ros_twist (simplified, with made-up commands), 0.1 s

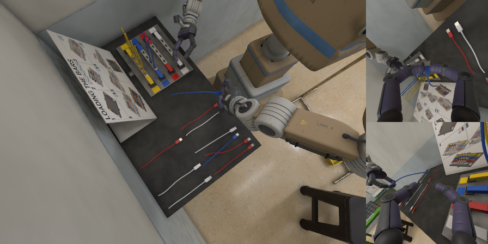R 441 -98 142, 61 79 -7, 57 -50 -65, 36, tips 0 -27 146, 0 26 147. L 381 120 176, -8 -62 -78, 43 69 -59, 8, tips 0 13 130, 0 -11 130. Base. Camera 629 321 860, -11 -22 -97, -91 42 0

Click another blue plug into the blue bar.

right_twist: {linear: {x: -0.066, y: 0.119, z: 0.068}, angular: {x: 0.85, y: 0.00, z: 0.58}}
right_gripper: {position: 0.037}
right_thumb: {thumb_x: 0.000, thumb_y: 0.000, thumb_z: 0.000}
right_index: {index_x: 0.000, index_y: 0.000, index_z: 0.000}
left_twist: {linear: {x: 0.033, y: -0.084, z: 0.079}, angular: {x: -0.63, y: 0.01, z: -0.64}}
left_gripper: {position: 0.000}
left_thumb: {thumb_x: 0.000, thumb_y: 0.000, thumb_z: 0.000}
left_index: {index_x: 0.000, index_y: 0.000, index_z: 0.000}
cmd_vel: {linear: {x: 0.000, y: 0.000}, angular: {z: 0.00}}
